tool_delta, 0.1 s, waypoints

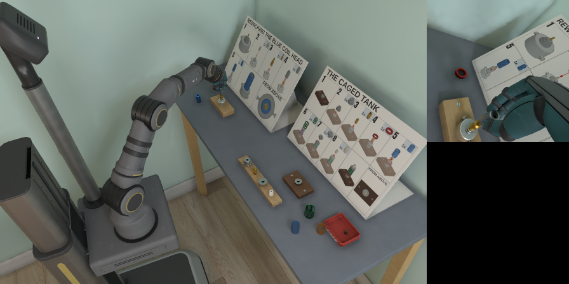R -70 931 1216, 0 100 6, 49 -5 87, 8, tips 12 30 104, 20 51 106, 5 50 105. Base. Camera 1852, -7 71 70, 99 10 0

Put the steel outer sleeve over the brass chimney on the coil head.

R499499520500500500492t501510497i499493498m500495498 B500499501
